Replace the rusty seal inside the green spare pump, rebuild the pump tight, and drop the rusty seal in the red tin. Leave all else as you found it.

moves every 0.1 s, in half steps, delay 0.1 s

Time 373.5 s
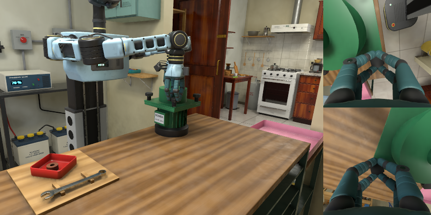C515 R514550471500600499550501586000t520494630i519507631m481508629r481494630e439506456 L513550524501600500454500589000t520503629i519491630m481495630r481508631e530496598

R497498503502600499500r501526483 L497498500503608500500
R497498503502558499500 L498498501503562500500
L498498501500526500500
Lt498489495i500521489m500519489r500478488
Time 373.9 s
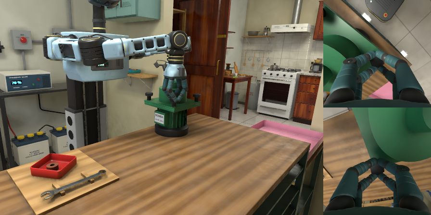C515 R514550471500600500587500549000t520494630i519508631m481508629r481494630e439506456 L513550524500600500509500600000t520503629i519491630m481495630r481508631e530496598

Lt498490495i500520489r500479488
Lt498488493i500523487m500522487r500476486
R497496503t499516492i501476486m501481490r501520489 Lt499487492i500524486m500523486r500475485
R497488503t499506498i500491496m500493497r500507497 L498488501t499493496i500517491m500515491r500482490
R497480503500494500500t500499500i500501500m500501500r500499500 L498480501500496500500t499506500i500502498m500499498r500498497
R497474503499468498500t500497500i500503500m500503500r500497500 L498474501500468500500t499514502i500491501m500488501r500509500
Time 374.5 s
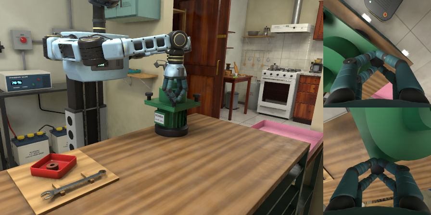C515 R514550471500600500588500547000t520494631i519508631m481509630r481493630e439506456 L513550524500600500511500599000t520504629i519491630m481494630r481509631e530496599

R497472503499434498500t500495499i500504499m500505499r500496499 L498470501500436500500t499515502i500490501m500486501r500510500
R494478502499394498500t499489499i500510499m500512500r500490499 L497478503500396500500t499514502i500489501m500486502r500511501
R497492500498366501500t499490500m500508501r500490500 L496492501500368500500t499506501i500494501m500493501r500506501e499488498
R497498497498348501500i500506500m500505501 L497498497500350500500t499501500i500498500m500498500r500502500
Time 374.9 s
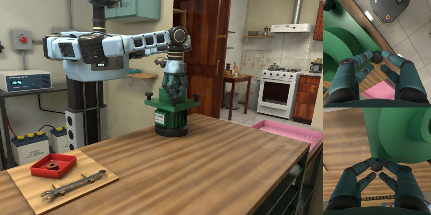C515 R513546471501600500572500569009t520488630i519513631m481514630r481489630e439504456 L514546524500600500484500599020t519519631i519482631m481483631r481517631e530495598

R497500497498342501500t499498501m500501501 L497498497500342500500t499498500i500501500
R496500498500338500500 L497498500500338500500
R496498501500338500500 L496498501500338500500t500499500e498488501
R496498501500336500500 L496498501500338500500
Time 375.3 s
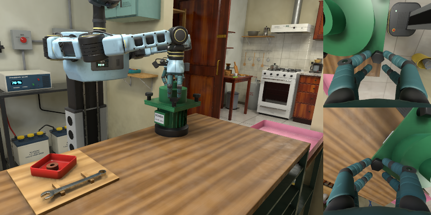C515 R514546471500600500498500600022t519481631i519519631m481519631r481481631e439503456 L514546523500600500417500556023t518520631i519480631m481480631r481519631e529494598

R496498501499336498500 L496498501499338498500
R497500500499336498500 L497498500499338498500
R497500500499336498500 L497500500499338498500
R497498500499338498500 L497500500500338500500e499492498
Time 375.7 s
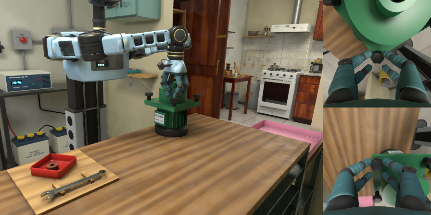C515 R514546471500600500422500562022t518481631i519519631m481519631r481481631e439503456 L514546524500600500404500473022t518519631i519481631m481481631r481519631e529492598

R496498501497338500500 L497498500500338500500
R496498501498338501500 L496498501500338500500
R496498501498336501500 L496498501500338500500e497486500
R497498500500336500500 L496498501500338500500
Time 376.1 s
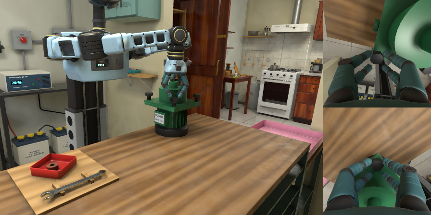C515 R514546471500600500402500480022t518481631i519519631m481519631r481481631e439502456 L514546524500600500459500409022t518519631i519481631m481481631r481519631e529491598

R497500500500336500500 L497498500499338498500
R496500498500336500500 L497500500500338500500
R496500498500336500500 L497498500500338500500e497488497
R497498500500336500500 L497498500500338500500
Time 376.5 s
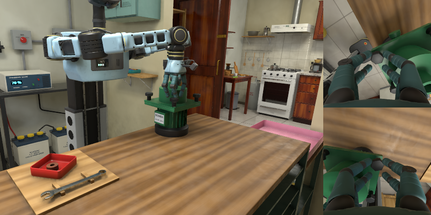C515 R514546471500600500453500412022t518481631i519519631m481519631r481481631e439502456 L514546524500600500543500410022t518519631i519481631m481481631r481519631e528489599

R497498500500338500500 L497498500500338500500
R496498501499338498500 L497498500500338500500e496484495
R496500501499340498500 L497500500500340500500
R496502501500354500500 L497502500500354500500
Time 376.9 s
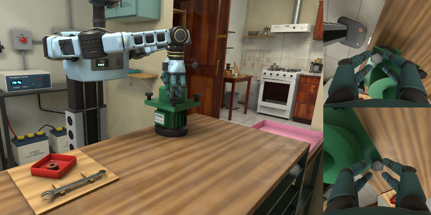C515 R514546471500600500538500407022t518481631i519519631m481519631r481481631e439501456 L514546524500600500597500475022t518519631i519481631m481481631r481519631e528487599

R497508500500376500500 L497508500500376500500
R497516500500416500500 L497516500500416500500
R497522500500452500500 L498522501
R496520501 L496520501
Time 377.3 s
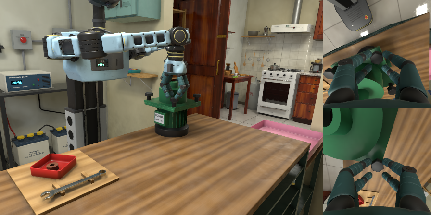C515 R514547471500600500589500454022t518481631i519519631m481519631r481481631e439501456 L514547524500600500590500544022t518519631i519481631m481481631r481519631e528486598

L496512501
hold
hold
hold
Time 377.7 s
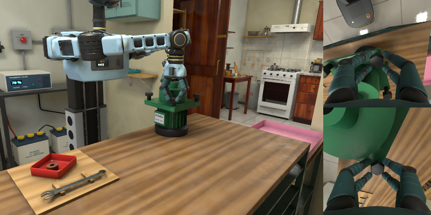C515 R513550471500600500593500462022t518481631i519519631m481519631r481481631e438503455 L513550524500600500586500551022t518519631i519481631m481481631r481519631e528487598

R497498500500504500500t500505500i500495500m500495500r500504500 L497500500500502500500t500494500i500506500m500505500r500496500
R497498500500506500500 L497500500500504500500
R497498500500506500500t500506500 L497498500500506500500t500494500m500505500r500496500
R497500500500512500500t500506500i500495500m500495500r500504500 L497498500500514500500t500494500i500506500m500505500r500496500
R497500500500536500500t500506500i500495500m500495500r500504500 L497498500500552500500t500494500i500506500m500505500r500496500e499498496
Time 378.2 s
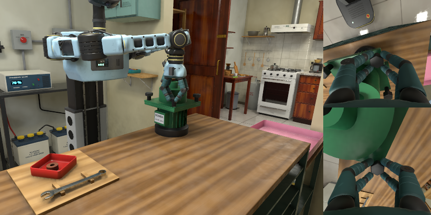C515 R514550471500600500592500460013t518486631i519515631m481515631r481484631e438503456 L513550524500600500587500550012t518514631i519486631m481485631r481516631e528487598

R497500500500568500500t500506500m500495500 L497498500500596500500t500494500i500506500m500505500r500496501
R497498500502606499500t500501500i500495500m500501500r500504501 L497498500499634498500t500493499i500501499m500505499r500496500
R497498500502634499500i500495500m500501499r500504500 L498500501500654500500m500506500r500495500
R497500500502650499500i500495500r500505500e501510502 L498500501500662500500r500499500e503510497
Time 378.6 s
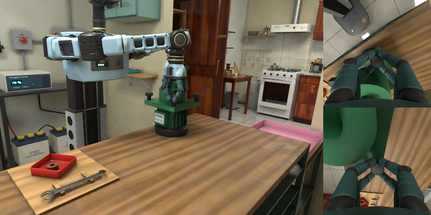C515 R514550471500600500577500436005t519490632i519511631m481513632r481487631e439503456 L513549524500600500599500513005t519510632i519488632m481488632r481513631e528487598

R496500501500658500500i500494500r500506500 L497500500502664499500m500507499
R496500501500660500500 L496500501502666499500i500503499m500504498r500497499
R496500501500662500500i500495499r500507499 L497500503502666499500t499489495i500515494m500516493r500485494
R496502501500662500500t500507497i500490495m500494498r500509496 L498500501500666500500t499482490i500526487m500526485r500474486e502510496
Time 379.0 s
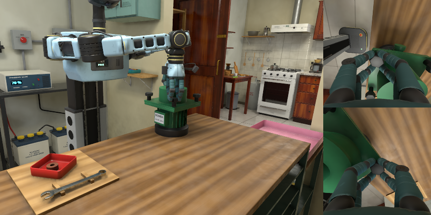C515 R514549471500600500506500400004t519489632i519509633m481514631r481490632e439504456 L513549524500600500573500432005t519508632i519487632m481489632r481512632e528489598

R496502501500662500500t500514493i500479488m500482492r500520489 L498500501500666500500t499477486i500531481m500533479r500469480
R494502500500662500500t500521489i500469480m500472485r500529481 L497500500500668500500t499480488
R494500500500662500500t500521488i500468478m500472484r500531479 L498500501499668498500r500470481
R496500501502662499500m500475485r500529480 L498498501499668498500m500529481e502508499
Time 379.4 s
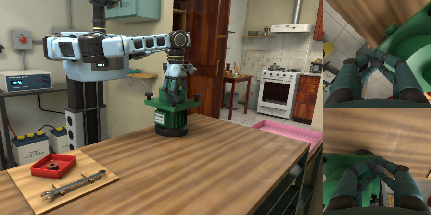C515 R514550471500600500427500431000t519492630i519507632m481510629r481492631e439504456 L513550524500600500493500400000t520503630i519491630m481492631r481509631e529491598

R496498501502662499500t499519489i500469479m500476486r500528481 L498498501499666498500
R496498501502664499500m500477486 L497498500500666500500
R496498501500664500500 L497498500500666500500
R496498501500662500500 L498498501500666500500e500504494
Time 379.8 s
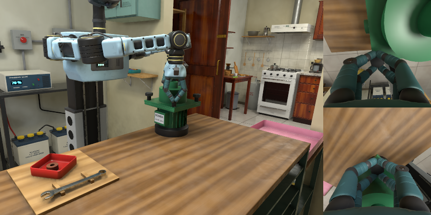C515 R514550471500600500401500511000t520493630i519507631m481509629r481493630e439505456 L513550524500600500418500443000t520503630i519492630m481493631r481509631e529492599

R496498501502662499500 L498498501500666500500
R496498501502662499500 L498498501500666500500
R496498501502662499500 L498498501500666500500
R497498503503662500500 L498498501500666500500
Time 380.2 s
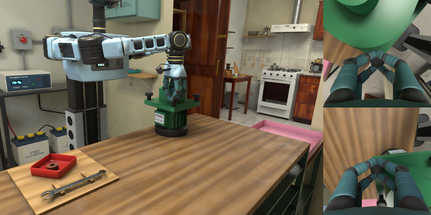C515 R514550471500600499445501583000t519493630i519507631m481509629r481493630e439505456 L513550524500600500404500528000t520503630i519492630m481493631r481509631e529493598

R497498503500664500500e505512506 L498498501500666500500e502506496
R497498503502664499500 L498498501500664500500
R497498503502660499500 L498498501500654500500
R497498503502646499500 L497500500502614499500
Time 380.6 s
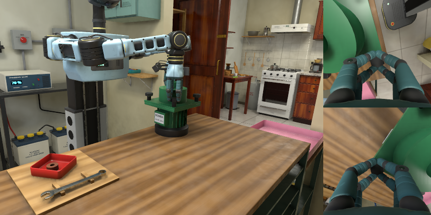C515 R514550471500600500529500596000t519493630i519506631m481509629r481493630e439507456 L513550524500600499461501592000t520503630i519491630m481495630r481509630e530495599

R497498503500624500500
R497498503500584500500
hold
hold
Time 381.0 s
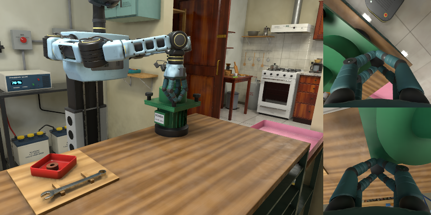C515 R514550471500600499584500554000t519493630i519507631m481509629r481493630e439508456 L513550524500600500509500600000t520503630i519491630m481495630r481509631e530496598

Rt499518490i501469479m501477486r501528482
hold
hold
R497488503t499514493i501476486m501482490r501521488 L498490501t499483490i500527483r500472482
R497480503500494500500t500505498i500491496m500494497r500508497 L498480501500494500500t499490494i500519489m500518489r500480488
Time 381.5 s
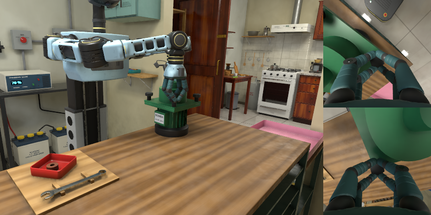C515 R514550471500600500588500547000t519493630i519507631m481509629r481493630e439508456 L513550524500600500510500600000t520503630i519491630m481495630r481509631e530496598

R497474503500462500500t500499500i500501500m500501500r500499500 L498474501500458500500t499504499i500503497m500501497r500496497
R496472501499422498500t500497500i500503500m500503500r500497500 L498470501499414498500t499514501i500491500m500488500r500509500e496478495
R496474501499382498500t500495500i500504499m500505500r500496499 L498472501499374498500t499516502i500489501m500486501r500511501
R496488501500356500500t499490500i500512499m500510501r500490499 L496484501500350500500t498514502i500489502m500486502
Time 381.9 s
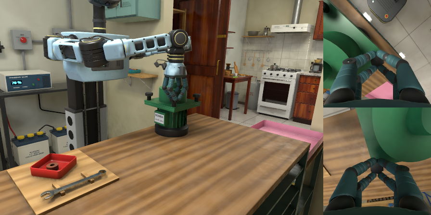C515 R514548471500600500580500560001t520492630i519509632m481509629r481491631e439507456 L514548523500600500493500600001t520508630i519490629m481493629r481509630e530495598

R499498498500342500500t499492501i500510500m500507502r500491500 L497498500500340500500t499506501i500494501m500493501r500506501
R499500498500336500500t499494501 L499500498500336500500t499501500e499490498
R497500497500334500500i500503500m500502501 L497500500500334500500t500498500
R494498500499334498500 L496498501499334498500
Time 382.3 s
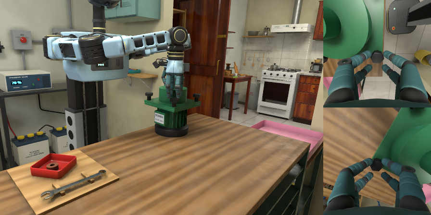C515 R514546471500600500513500599020t519483631i519518631m481517631r481482631e439505456 L514546524500600500422500563024t518521631i519481631m481481631r481519631e529493598

R496498501497334500500t500499500m500501500 L496498501499334498500
R496498501497334500500 L496498501499334498500e497488500
R497498500498334501500 L497498500500334500500
R497500500500334500500 L497498500500334500500
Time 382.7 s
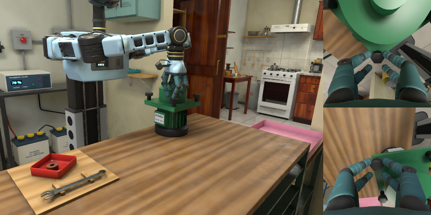C515 R514546471500600500431500572022t519481631i519519631m481518631r481481631e439504456 L514546524501600500402501479022t518519631i519480631m481480631r481519631e529491598

R497498500500334500500 L497498500499334498500
R496498501500334500500 L497500500499332498500e497488500
R496498501499334498500 L497500500499332498500
R496498501499334498500 L497498500500334500500
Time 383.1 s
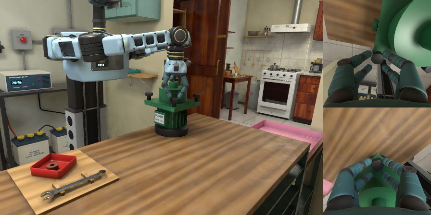C515 R514546471500600500400500491022t519481631i519519631m481519631r481481631e439503456 L514546524500600500455500411022t518519631i519480631m481480631r481519631e529490599

R497500500499334498500 L497498500500334500500e497486497
R497500500500336500500 L497498500500336500500
R497502500500344500500 L497502500500340500500
R496506501500362500500 L496508501500352500500
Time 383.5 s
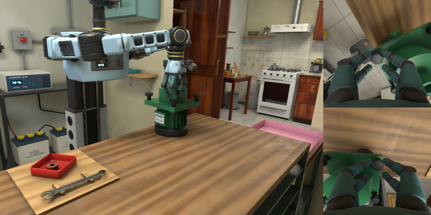C515 R514546471500600500444500417022t519481631i519519631m481519631r481481631e439503456 L514546524500600500542500409022t518519631i519480631m481480631r481519631e528487599

R496516501500402500500 L496516501499394498500e499494496
R494524500 L496522501499438498500
R496520498 L497520500
L497512500
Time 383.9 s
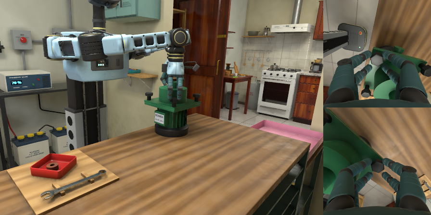C515 R514548471500600500502500400022t519481631i519519631m481519631r481481631e439503456 L514548524501600500588500453022t518519631i519480631m481480631r481519631e528487599

R497504500
hold
hold
R496500501499496498500t500505500i500495500m500495500r500504500 L497498500500498500500t500494500i500505500m500504500r500494500
R496500501499494498500
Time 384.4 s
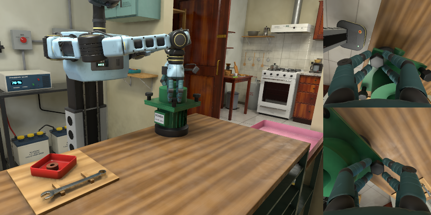C515 R514550471500600500505500400022t519481631i519519631m481519631r481481631e439504456 L514550524501600500590499456022t518519631i519480631m481480631r481519631e528487598

R497500500500492500500t500505500i500495500r500504500 L497498500500496500500t500494500m500504500
R497498500500498500500t500505500i500495500m500495500r500504500 L497498500500500500500t500494500i500505500m500504500r500494500
R497498500500526500500t500505500i500495500m500495500r500504500 L497500500500528500500t500494500i500505500m500504500r500494500
R496498501500560500500t500505500i500495500m500495500r500504500 L497500500500562500500t500494500m500504500r500494500
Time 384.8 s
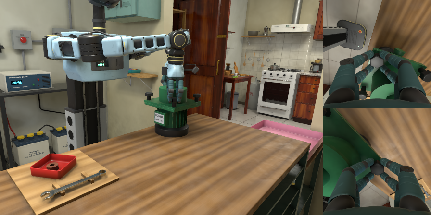C515 R514550471500600500508500400012t519487631i519514631m481514631r481486631e439504456 L514550524500600500591500458010t518512631i519485631m481485631r481513631e528487598

R496498501500602500500t500505500i500494500m500499500r500504500 L496500501500604500500t500494499i500505500m500505500r500499499
R496498501502630499500t500500499i500494499m500500499r500505500 L496500501502634499500i500499500m500505500r500500499
R496500501502650499500i500493499r500505500 L496500501502654499500m500505500e502508496
R496500501502658499500i500493499r500505500 L497500503502662499500i500499499m500506499
